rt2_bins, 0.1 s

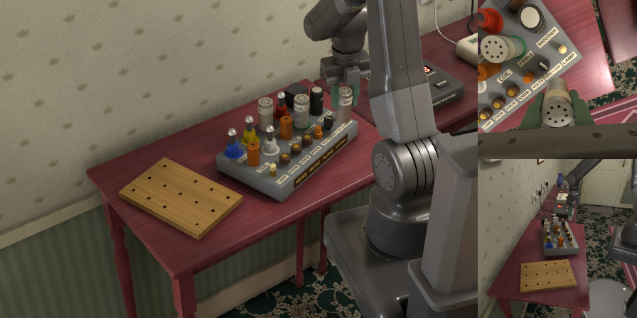R 456 -34 946, 0 -1 -100, -1 -100 1, 35. Camera -954 607 2025, 75 -20 -63, -28 -96 -3

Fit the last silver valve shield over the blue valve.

0 129 146 132 128 128 128 195
